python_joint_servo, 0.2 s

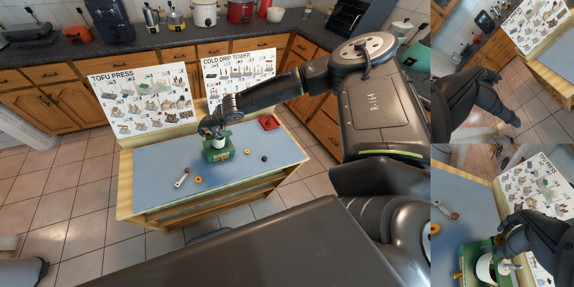R joints 106 39 -132 107 68 -23 36, 509 -108 972, -2 -1 -100, 69 73 -2, 30, tips 13 18 104, 20 60 105, 5 60 105, -8 34 54, -18 33 49. L joints 67 124 -59 121 106 -56 1, 325 488 1186, 0 0 -100, -100 0 0, 81, tips 13 10 103, 18 -89 104, 3 -89 105, -11 -90 102, -24 -88 86. Torso joints 806. Base. Head -17 54. Camera 122 -21 1466, 56 -17 -81, -29 -96 0
right.servo_j([1.842, 0.680, -2.311, 1.874, 1.189, -0.399, 0.636])
right.gripper.move(0.030)
right.move_thumb(0.013, 0.018, 0.104)
right.move_index(0.020, 0.060, 0.105)
right.move_middle(0.005, 0.060, 0.105)
right.move_ring(-0.008, 0.034, 0.054)
right.move_little(-0.018, 0.033, 0.049)
left.servo_j([1.168, 2.169, -1.028, 2.118, 1.854, -0.979, 0.022])
left.gripper.move(0.081)
left.move_thumb(0.013, 0.010, 0.103)
left.move_index(0.018, -0.089, 0.104)
left.move_middle(0.003, -0.089, 0.105)
left.move_ring(-0.011, -0.090, 0.102)
left.move_little(-0.024, -0.088, 0.086)
torso.move(0.806)
base.move(0.000, 0.000, 0.000)
head.move(-0.299, 0.949)

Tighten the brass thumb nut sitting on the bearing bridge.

right.servo_j([1.765, 0.718, -2.206, 1.757, 1.836, -0.415, -0.297])
right.move_ring(-0.008, 0.034, 0.055)
left.servo_j([1.168, 2.169, -1.022, 2.119, 1.855, -0.984, 0.024])
torso.move(0.805)
